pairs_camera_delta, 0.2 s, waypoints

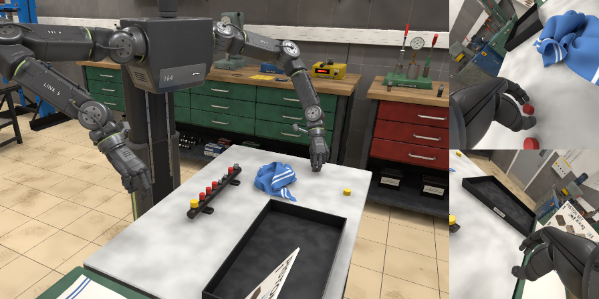R -213 103 836, -1 92 39, 85 22 -48, 31, tips 13 18 105, 20 61 105, 5 61 106, -8 34 55, -18 33 50. L 345 67 1329, -1 92 39, -6 -39 92, 30, tips 13 -18 105, 20 -61 105, 6 -61 105, -8 -33 56, -18 -33 50. Base. Camera 603, 1 -92 -40

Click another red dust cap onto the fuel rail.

R: position x=+0 y=+0 z=+0 thumb thumb_x=+0 thumb_y=+0 thumb_z=+0 index index_x=+0 index_y=+0 index_z=+0 middle middle_x=+0 middle_y=+0 middle_z=+0 ring ring_x=+0 ring_y=+0 ring_z=+0 little little_x=+0 little_y=+0 little_z=+0 | L: position x=+0 y=+1 z=+0 grip=-1 thumb thumb_x=+0 thumb_y=-2 thumb_z=+0 index index_x=+0 index_y=+2 index_z=+0 middle middle_x=+0 middle_y=+1 middle_z=+0 ring ring_x=+0 ring_y=+0 ring_z=+0 little little_x=+0 little_y=+0 little_z=+0 | base forward=+0 left=+0 turn_left=+0.0
